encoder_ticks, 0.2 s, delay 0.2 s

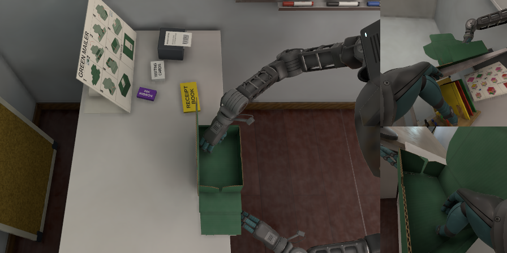R joints 40 24 -45 97 44 -71 2, 567 -39 797, 0 1 -100, 71 71 1, 40, tips 15 20 124, 21 74 125, 4 74 125, -12 75 121. L joints -24 13 10 104 115 -42 -92, 446 229 706, 58 -55 -60, -58 23 -78, 96, tips 15 13 123, 21 -106 124, 4 -106 125, -13 -107 121. Torso joints 247. Base. Camera 662 544 2147, 0 -44 -90, -100 0 0
2500,2317,1537,3153,2547,1238,2071,40,15,20,124,21,74,125,4,74,125,-12,75,121,1770,2194,2159,3227,3357,1567,1004,96,15,13,123,21,-106,124,4,-106,125,-13,-107,121,247,0,0,2048

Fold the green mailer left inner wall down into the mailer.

2484,2325,1532,3153,2541,1249,2066,51,11,10,124,22,75,126,4,74,126,-12,75,121,1778,2243,2149,3300,3283,1612,1132,96,15,12,123,21,-106,124,4,-106,125,-13,-107,121,246,0,0,2048
